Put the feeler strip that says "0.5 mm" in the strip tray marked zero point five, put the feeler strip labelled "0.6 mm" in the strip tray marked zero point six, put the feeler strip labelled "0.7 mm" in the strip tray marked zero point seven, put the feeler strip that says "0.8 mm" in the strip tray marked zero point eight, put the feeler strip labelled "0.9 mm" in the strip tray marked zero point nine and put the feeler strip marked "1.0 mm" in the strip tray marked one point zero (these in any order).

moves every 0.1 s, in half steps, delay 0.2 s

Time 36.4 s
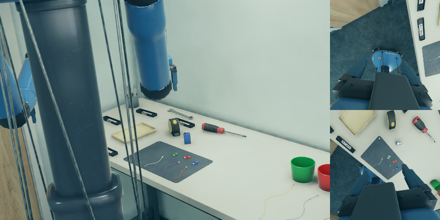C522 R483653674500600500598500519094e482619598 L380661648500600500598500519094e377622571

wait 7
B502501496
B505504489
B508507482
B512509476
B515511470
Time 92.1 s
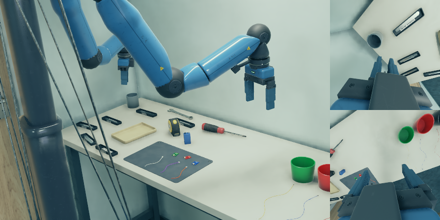C522 R565653622500600500549500413094e493619599 L439679797498600507497507400021e414621717

L531510537495480463500
L521516522496484470500
L512518508497492481500
L504518502499496493500
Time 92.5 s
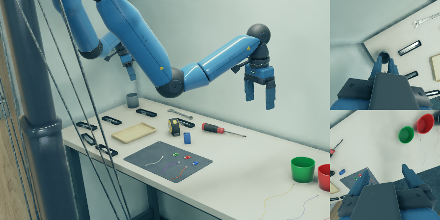C522 R565653622500600500549500413094e493619599 L446681806525597504513501401021e412616727

L502514499
L500508497
L499504498
hold
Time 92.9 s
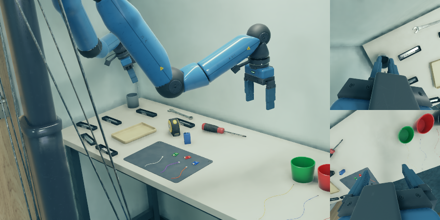C522 R565653622500600500549500413094e493619599 L447684807528596504514500401021e412616727

L500500500
hold
hold
L500516500500502500500
L502534499
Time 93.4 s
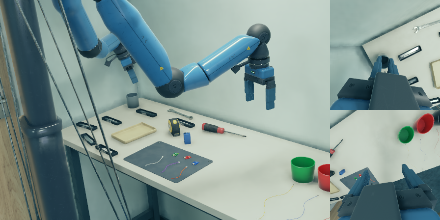C522 R565653622500600500549500413094e493619599 L447684807528596504514500401021e412616727

L502538499
L502534499
L500526500
L500518500
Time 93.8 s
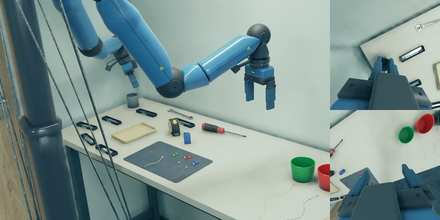C522 R565653622500600500549500413094e493619599 L447692806528596504513500401021e412615729

L500508500
hold
hold
L499500498500500500487
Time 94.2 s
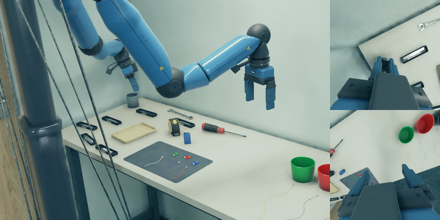C522 R565653622500600500549500413094e493619599 L447694807528596504513500401021e413614730

hold
hold
hold
hold
hold
